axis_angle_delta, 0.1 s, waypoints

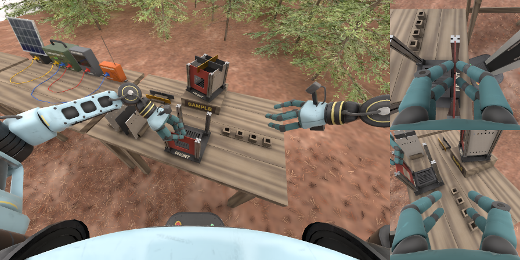R 446 -281 255, 54 54 -64, 71 -71 0, 46, tips 19 -31 131, 19 31 131, -19 31 131, -19 -30 131. L 418 66 169, -22 -67 -71, -94 33 -2, 3, tips 18 9 130, 19 -10 131, -19 -10 131, -19 9 131. Base. Camera 127 0 594, 60 1 -80, 1 -100 0

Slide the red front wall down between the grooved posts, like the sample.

right position: 0.0 0.0 0.0; rotation: -0.82 -0.56 -0.09 0.1; gripper: 4.6; thumb: 0.0 -0.1 0.0; index: 0.0 0.0 0.0; middle: 0.0 0.0 0.0; ring: 0.0 0.0 0.0
left position: 0.2 0.5 4.1; rotation: -0.33 0.78 -0.53 0.1; gripper: 3.0; thumb: 0.0 1.4 0.0; index: 0.0 -1.3 0.0; middle: 0.0 -1.3 0.0; ring: 0.0 1.4 0.0
base: 0.0 0.0 0.0
